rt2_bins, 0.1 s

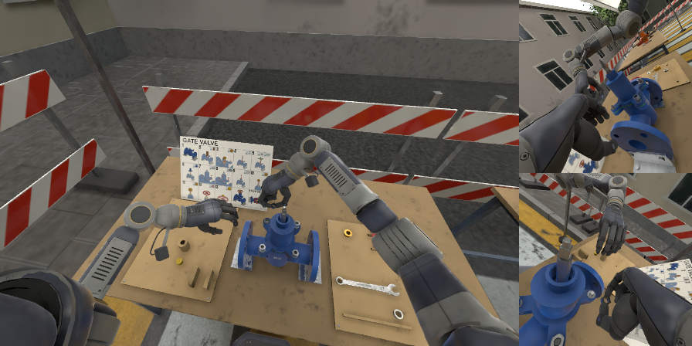R 506 34 944, -19 -4 -98, -18 98 0, 5, tips 18 32 106, 18 60 108, 7 45 63, -10 43 56, -22 42 51. L 411 168 943, 22 -40 -89, -44 78 -46, 40, tips 15 -19 124, 21 -74 125, 4 -74 125, -12 -75 122, -28 -77 109. Base. Camera 115 15 1490, 70 12 -70, 17 -99 0

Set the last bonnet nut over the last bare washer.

0 122 132 121 128 127 135 255 128 127 128 128 128 128 128 128 128 128 128 128 128 128 128 128 128 128 128 128 128 149 128 128 128 128 128 128 128 128 128 128 128 128 128 128 128 128 128 128
